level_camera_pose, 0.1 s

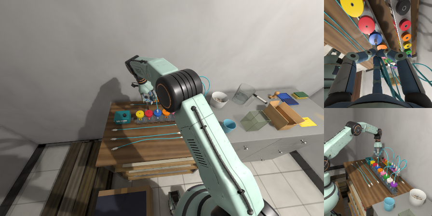R -69 534 525, 26 96 0, 76 -21 62, 6, tips 0 -14 147, 9 1 143, -10 2 143. Base. Head -6 50. Camera 1552, 0 77 64, 100 0 0
R483633381526596500576479562006t500500500i500500500m500500500 B500500500 E500500

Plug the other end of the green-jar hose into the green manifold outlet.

R488626392540591511577460550000t500502499i485497491m516496490
